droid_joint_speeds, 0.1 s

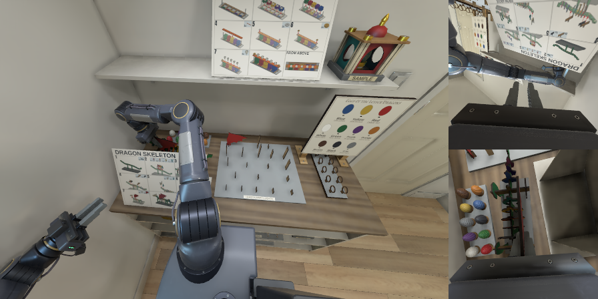R joints -108 -48 -118 67 -67 99 -9, 357 -592 167, -35 -1 -94, 11 99 -5, 4. L joints -4 78 37 72 45 69 63, 398 -231 271, -56 -82 14, 82 -57 -8, 18. Torso joints 531. Base. Head -86 49. Camera -21 -80 761, 5 -65 -76, -100 -7 0

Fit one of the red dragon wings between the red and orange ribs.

[-0.03, 0.02, -0.11, 0.02, 0.04, -0.08, 0.00, 1.00, 0.00, 0.00, 0.00, 0.00, 0.00, 0.00, 0.00, 0.83, -0.002, 0.000, 0.000, 0.00, 0.00, 0.00]
